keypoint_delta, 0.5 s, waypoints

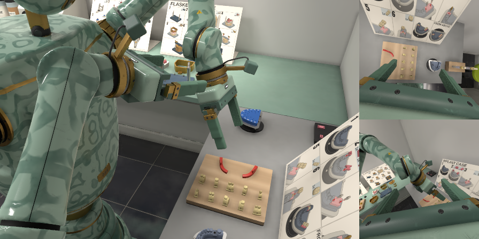R -4 246 500, 70 29 65, 66 7 -75, 110. L 117 416 541, 33 90 -30, -46 -13 -88, 110. Base. Camera 1533, 0 58 82, 100 0 0

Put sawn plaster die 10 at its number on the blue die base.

R501500500 L531590472487533596425507485
